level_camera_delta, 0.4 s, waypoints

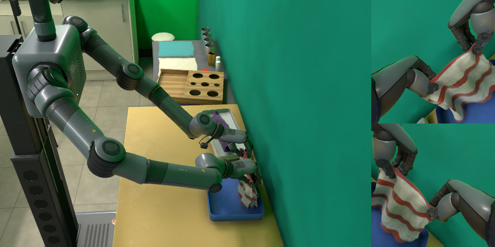R 252 929 903, 47 88 8, 84 -48 26, 1, tips 17 32 124, 24 49 124, 6 49 126, -13 48 121. L 246 935 1041, 48 88 -6, -87 48 15, 0, tips 17 -38 123, 24 -56 124, 6 -53 125, -13 -49 121. Base. Camera 1077, 0 60 80, 100 -1 0

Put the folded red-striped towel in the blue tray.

R486526500499500502499t501515496i499492497m500494497r500500500 L491525505501499501499t501489496i500506498m500506498r500499500
